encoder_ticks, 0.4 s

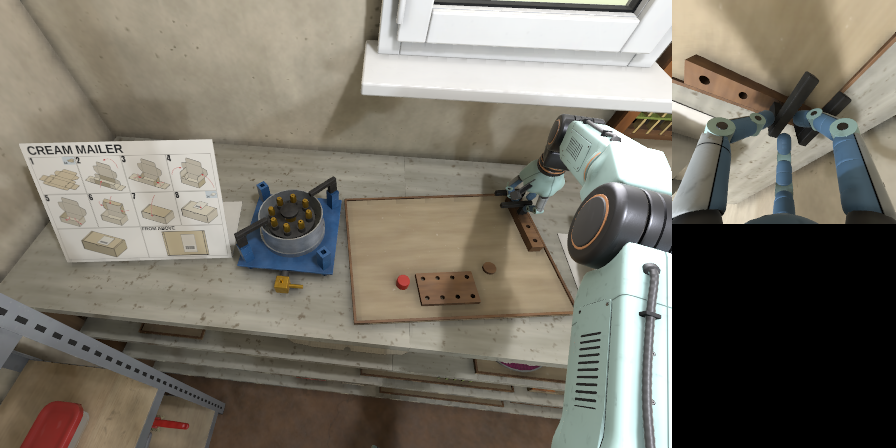R joints 3 64 44 -4 55 -23, 729 -56 896, 20 -7 -98, 91 38 16, 25, tips 0 -21 146, 18 10 146, -17 10 146. Torso joints 302. Base. Camera 40 234 1545, 56 20 -81, 33 -94 0
2084,2774,2544,2004,2674,1788,25,0,-21,146,18,10,146,-17,10,146,302,0,0,2048

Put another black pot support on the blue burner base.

2084,2775,2543,2005,2674,1787,0,0,-5,139,0,0,137,1,0,137,302,0,0,2048
